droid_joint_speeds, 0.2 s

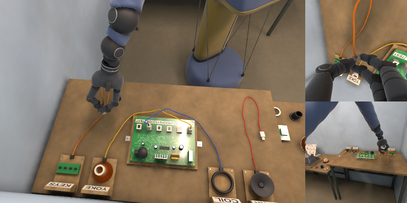R joints -2 134 -61 95 -15 12 29, 366 -1102 151, 19 -43 -88, 39 86 -34, 0, tips 0 -13 174, 15 18 179, -15 -5 172. Torso joints 605. Base. Camera 770 -1082 855, -42 21 -89, 48 88 -2

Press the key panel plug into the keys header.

[-0.60, 0.28, 0.46, 0.14, -0.26, 0.26, -0.35, 1.00, 0.000, 0.000, 0.000, 0.000, 0.000, 0.000, 0.000, 0.000, 0.000, -0.003, 0.000, 0.000, 0.00]
